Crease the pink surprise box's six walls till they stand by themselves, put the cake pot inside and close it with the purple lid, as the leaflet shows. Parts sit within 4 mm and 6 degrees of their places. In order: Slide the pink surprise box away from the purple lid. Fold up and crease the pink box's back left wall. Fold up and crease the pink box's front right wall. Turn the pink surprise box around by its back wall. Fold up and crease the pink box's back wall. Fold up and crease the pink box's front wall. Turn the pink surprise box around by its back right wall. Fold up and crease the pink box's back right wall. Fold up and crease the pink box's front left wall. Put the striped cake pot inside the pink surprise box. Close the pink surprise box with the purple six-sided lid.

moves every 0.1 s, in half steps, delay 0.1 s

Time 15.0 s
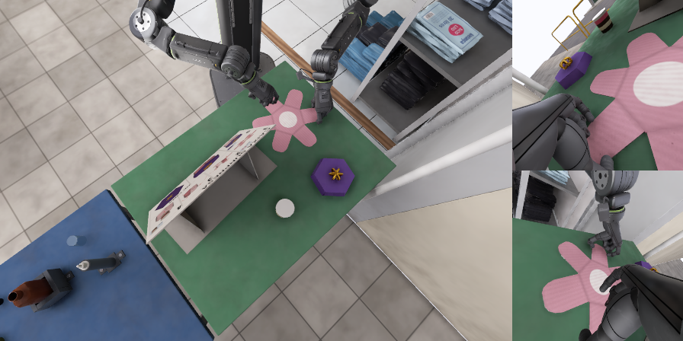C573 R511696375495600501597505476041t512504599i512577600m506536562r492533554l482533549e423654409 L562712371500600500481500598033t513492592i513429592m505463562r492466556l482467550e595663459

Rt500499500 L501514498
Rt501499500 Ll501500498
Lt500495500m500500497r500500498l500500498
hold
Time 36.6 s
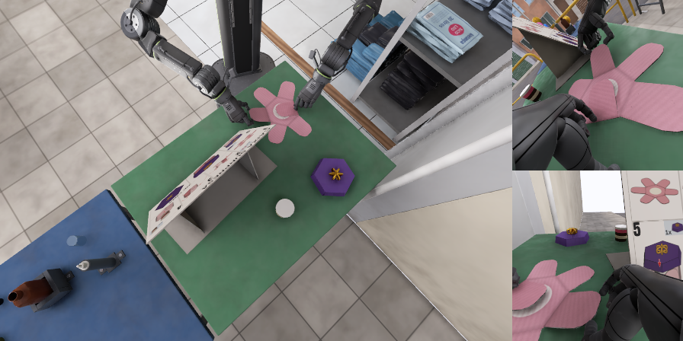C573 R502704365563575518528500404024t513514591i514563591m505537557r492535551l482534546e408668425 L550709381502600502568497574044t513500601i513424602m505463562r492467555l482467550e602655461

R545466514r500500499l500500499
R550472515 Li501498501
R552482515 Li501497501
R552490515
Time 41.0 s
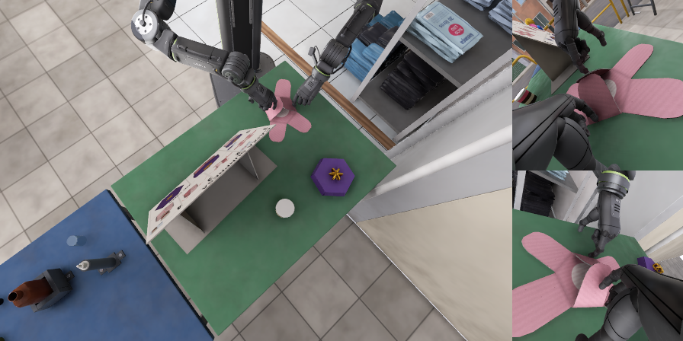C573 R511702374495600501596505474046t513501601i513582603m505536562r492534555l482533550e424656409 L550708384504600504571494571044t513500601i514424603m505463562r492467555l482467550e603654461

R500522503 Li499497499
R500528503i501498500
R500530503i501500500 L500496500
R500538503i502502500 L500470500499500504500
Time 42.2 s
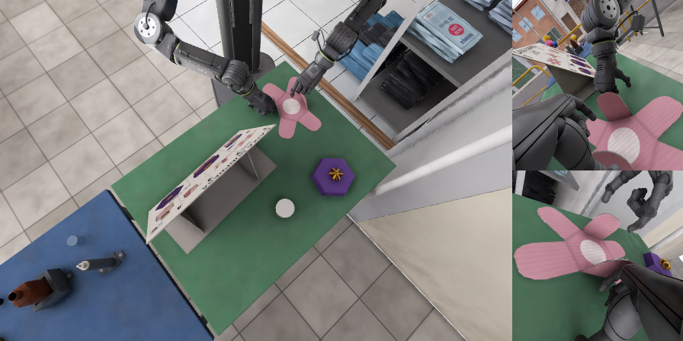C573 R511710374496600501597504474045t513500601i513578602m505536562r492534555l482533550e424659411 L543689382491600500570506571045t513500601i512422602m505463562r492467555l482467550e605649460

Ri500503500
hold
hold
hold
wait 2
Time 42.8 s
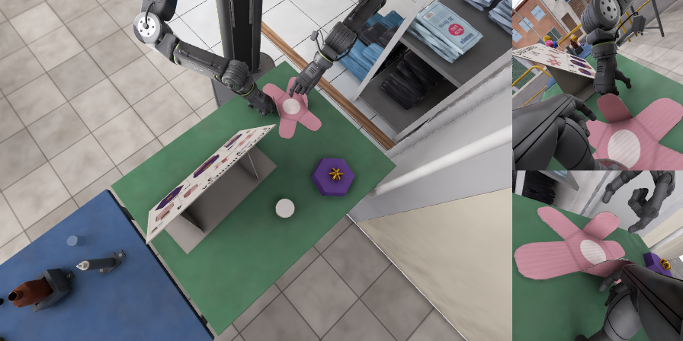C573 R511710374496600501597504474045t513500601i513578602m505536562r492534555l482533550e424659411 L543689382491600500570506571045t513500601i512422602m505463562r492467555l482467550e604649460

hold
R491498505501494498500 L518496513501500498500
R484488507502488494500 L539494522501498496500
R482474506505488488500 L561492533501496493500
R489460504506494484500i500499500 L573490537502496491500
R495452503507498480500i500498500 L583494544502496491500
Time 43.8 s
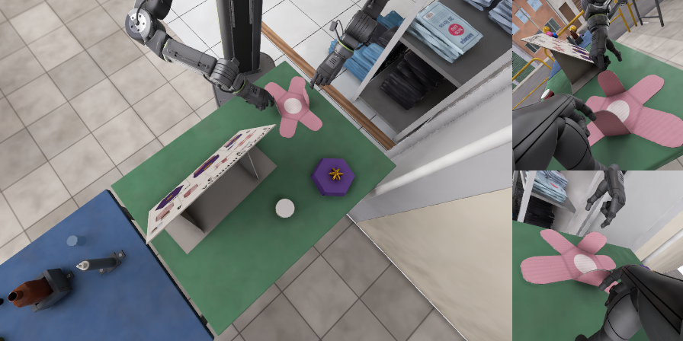C573 R509700375512599506597490480045t513500601i513579602m505536562r492534555l482533550e418658413 L562690392497600502568501573045t513500601i512422602m505463562r492467555l482467550e614646473

R500492500 L503586503502498494500e488526498
L500572503e490520497
L496558502500500497500
L483538499501500496500
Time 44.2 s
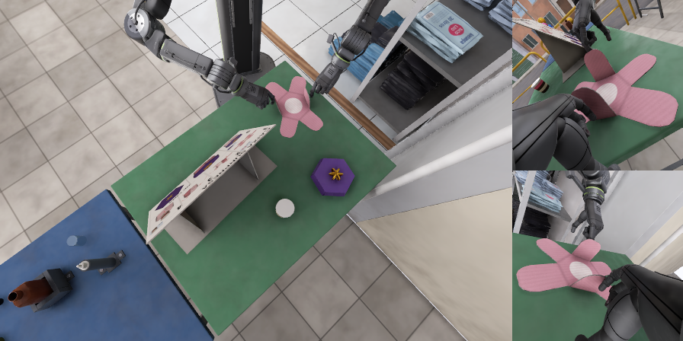C573 R510698375518598509597484480045t513500601i513578602m505536562r492534555l482533550e417658413 L564703392500600503567498574045t513500601i512422602m505463562r492467555l482467550e612651474

R500500503 L472520493501500493500
R509498505497500503500 L472506493501500493500
R521498509496500507500
R531496513494500516500
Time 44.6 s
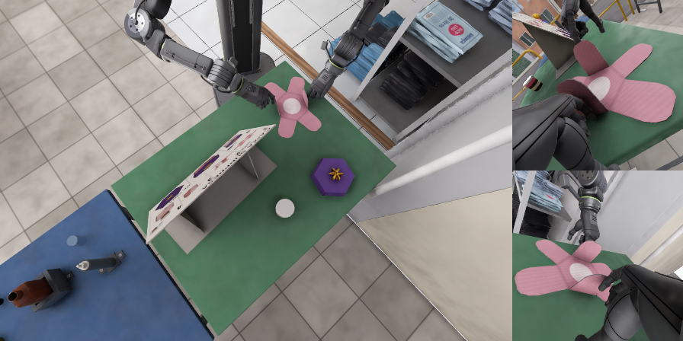C573 R510698375518598509597484479045t513500601i513578602m505536562r492534555l482533550e417658413 L562710392502600504567496574045t513500601i512422602m505463562r492467555l482467550e610653471

R537494515492500525500
R537494515490500531500
R535496514489500532500
R529502512492500522500
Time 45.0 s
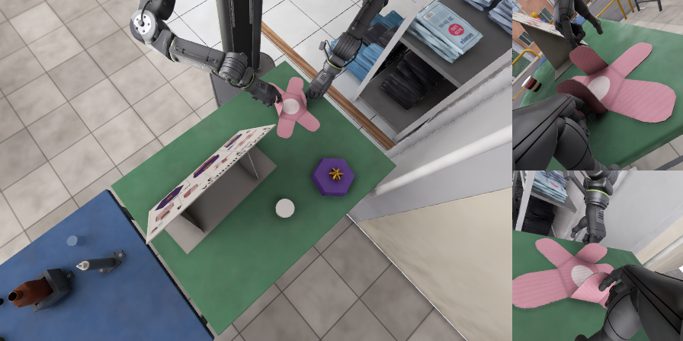C573 R516698377505600505598496480045t513500601i513578602m505536562r492534555l482533550e423656410 L561710391504600504567495574045t513500601i512422602m505463562r492467555l482467550e610653471

R525506511495500512500 L499500502
R521512509
R518516510
R510524506
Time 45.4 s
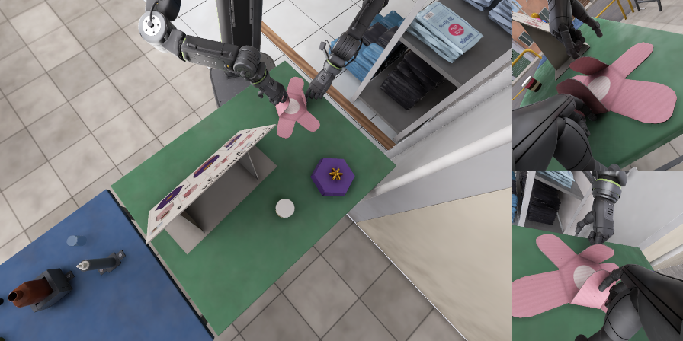C573 R520699378495600501598505480045t513500601i513578602m505536562r492534555l482533550e430655407 L561710391504600504567495574045t513500601i512422602m505463562r492467555l482467550e610653471

R505530504
R499536502 Li501499501
R494538501i499501500
R494538501
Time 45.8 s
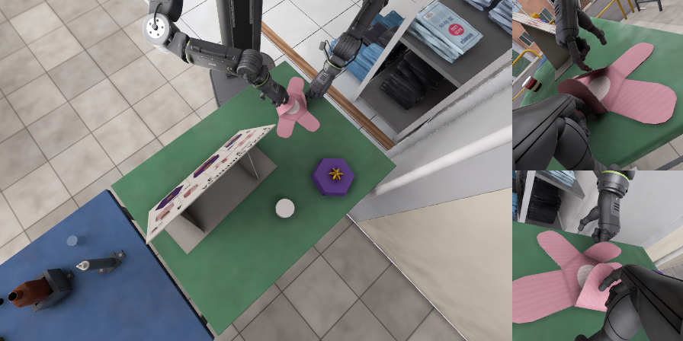C573 R522704379495600501598505480045t513500601i513578602m505536562r492534555l482533550e432657408 L561710391504600504567495574045t513500601i512422602m505463562r492467555l482467550e610653471

R494538501 L499494502i500499500
R497526500 L499464502499500504500
L499428502498500512500
L494400498495500519500
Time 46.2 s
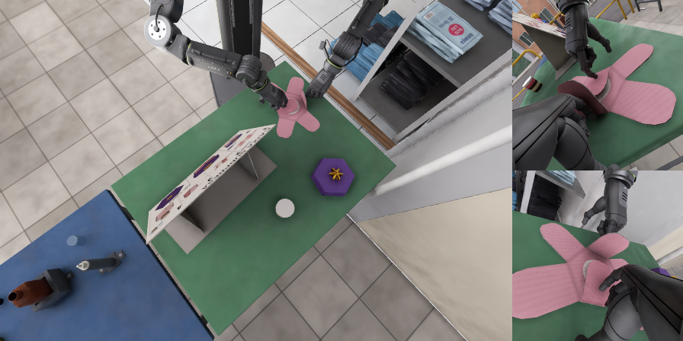C573 R522708379496600501598504480045t513500601i512578601m505536562r492534555l482533550e431660409 L561709392504600504567495574045t513500601i513421602m505463562r492467555l482467550e610653471

Ri501500501 L485396493494500523500
L466420487
Ri501500502 L453452484497500510500
L459480487
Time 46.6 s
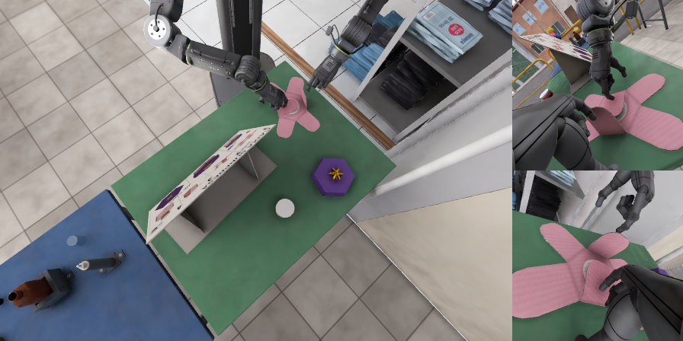C573 R521709379497600500598503480045t513500601i512579601m505536562r492534555l482533550e431660410 L558692391492600500567505574045t513500601i513421602m505463562r492467555l482467550e612649472

hold
hold
hold
L495518496500504500500
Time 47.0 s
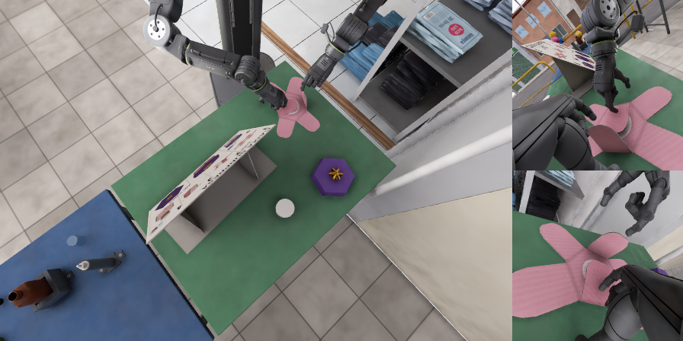C573 R521708378498600500598502480045t513500601i513579602m505536562r492534555l482533550e431660410 L553689389490600499567507574045t513500601i513421602m505463562r492467555l482467550e611649469

L491532492500508500500
L503532497500508500500
Ri500501501 L523518504
L536504510500502500500
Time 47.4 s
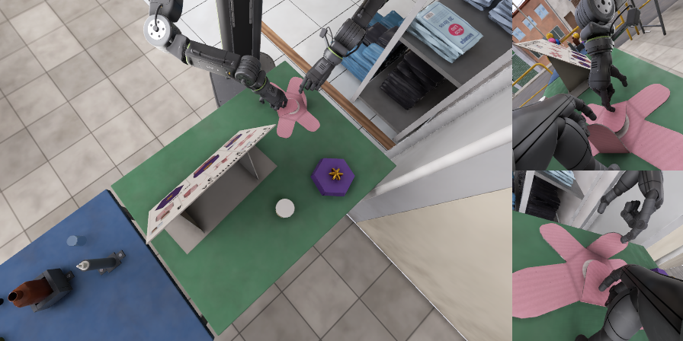C573 R521708378498600500598502480045t513500601i513578602m505536562r492534555l482533550e431660410 L552693388490600500569507572045t513500601i513421602m505463562r492467555l482467550e609651468

L536500510e514488517
Re507494495 L523496506
L512490502501500498500
L500472500504500493500
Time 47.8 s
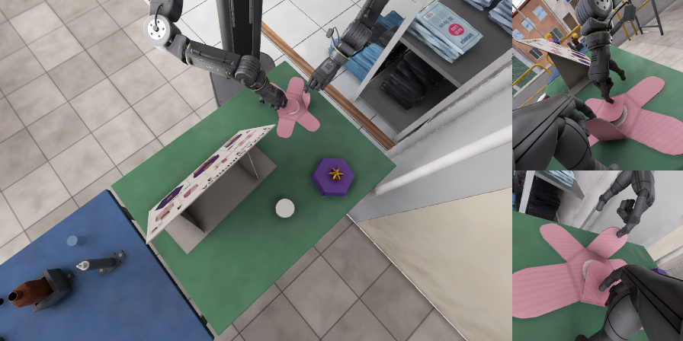C573 R521708379498600500598502480045t513500601i512578602m505536562r492534555l482533550e431660409 L557694390490600500570507571045t513500601i513421602m505463562r492467555l482467550e612649471

L499456492504500485500t500498498i500503497
L509458458503500487500t500497500i500503500
L522474417t500494500i500506501m500500498r500500498l500500498
L531494388498500496500t500499499i500501500m500500501r500499500l500499500
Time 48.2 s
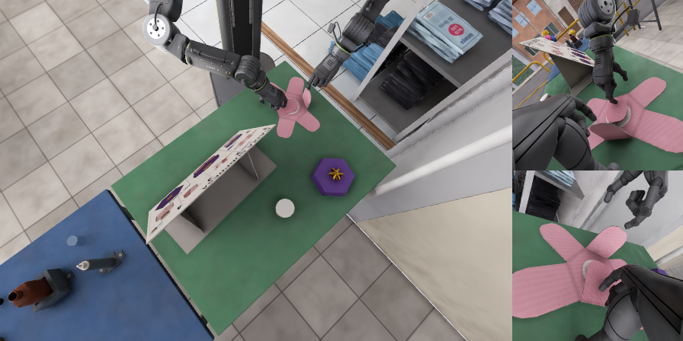C573 R521708379498600500598502480045t513500601i512579602m505536562r492534555l482533550e431659409 L558688388496600502570502571042t513498600i513423601m505463562r492467555l482467550e611646468

Ri501501501 L529510381498500496500t500497499i500504499m500500499r500499499l500500499
L515540398t500498500m500500498r500500498l500499498
L497570419498500496500l500500498
L482592446t500503500i500497500m500500502r500500501l500500501
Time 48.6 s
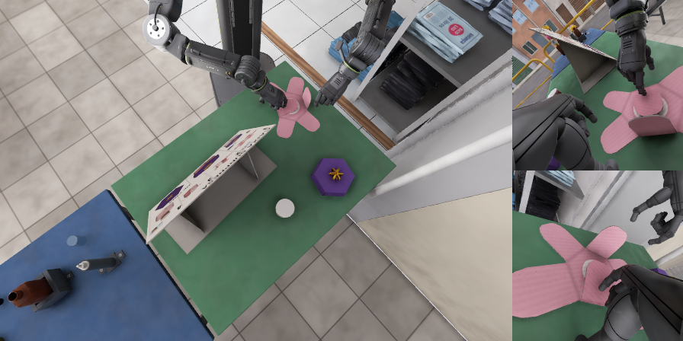C573 R521708378498600500598502480045t513500601i513579602m505536562r492534555l482533550e431659409 L563688371498600502570500571037t513495600i513427601m505463561r492466555l482467549e601646454

L475594464495500496500t500499500i500501500m500500501r500500501l500500501
L475584477i500501500m500500499r500499499l500500499e457528480
L479572485r500500498
L488558490m500500497r500500498
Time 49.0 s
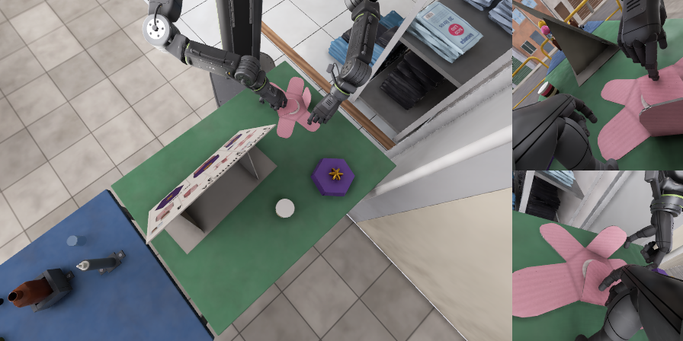C573 R521708378498600500598502480045t513500601i513579602m505536562r492534555l482533550e431659409 L560702362499600501570500571037t513494601i513427601m505463561r492466554l482467549e591652448

L494546495t500505498i500497497m500500503r500501503l500500503
Ri500500501 L498530499t500500492i500502490
L500524500t500494490i500507491
L502522501t501490493i501509494m500500501
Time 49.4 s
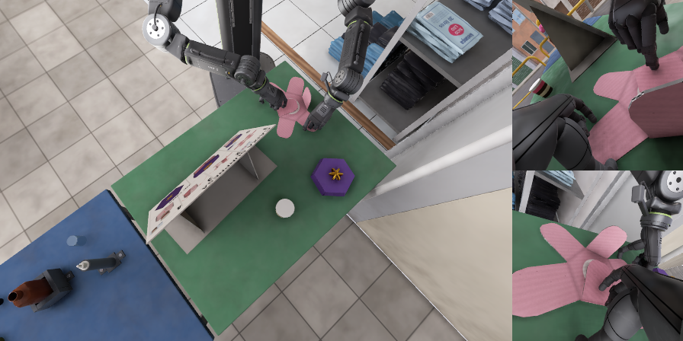C573 R521708379498600500598502480045t513500601i513579602m505536562r492534555l482533550e431659409 L558710360500600500570500571036t512494599i513427599m505463560r492467554l482467549e587654446

Ri500499500 L500516500t501492498i500499500
Lt500498502i500503501m500500499r500499499l500500499
Ri501499500 Li500504500m500500497r500500498l500500498
Lr500500497l501500498
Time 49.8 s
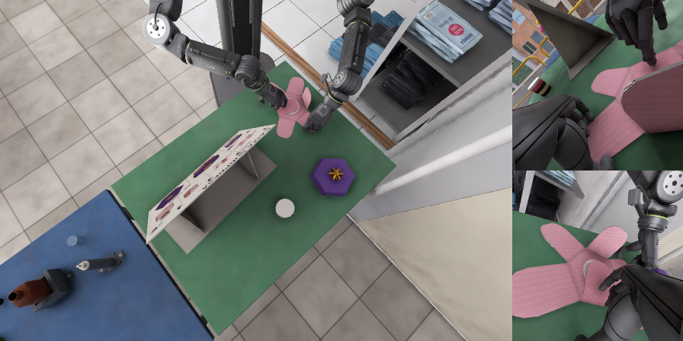C573 R521709379498600500598502480045t513500601i512579601m505536562r492534555l482533550e431659409 L558712360500600500570500571033t513492592i513429592m505463562r492467555l482467550e586655446

Lt500496500i500505498m500500497l501500498
Ri501499502 Lm500500497r500500498l501500498
Ri501498502
Lm500500497r500500498l500500498
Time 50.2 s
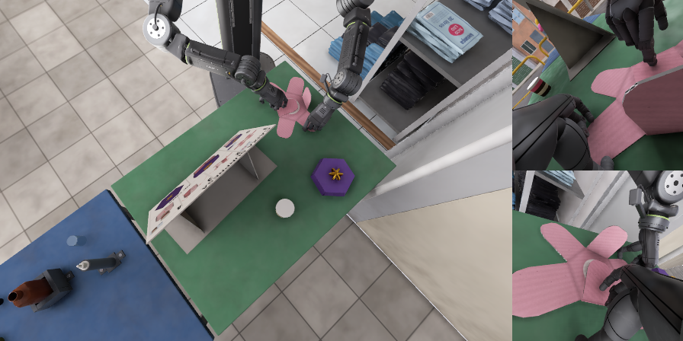C573 R521709379498600500598502480045t513500601i512579601m505536562r492534555l482533550e431659409 L558712360501600500570499571034t513493592i513430592m505463558r492467552l483467548e586655446

R496514502
R490502502502506507500
R483490504502510507500
R479482503 Li501505499r499499499l500499499
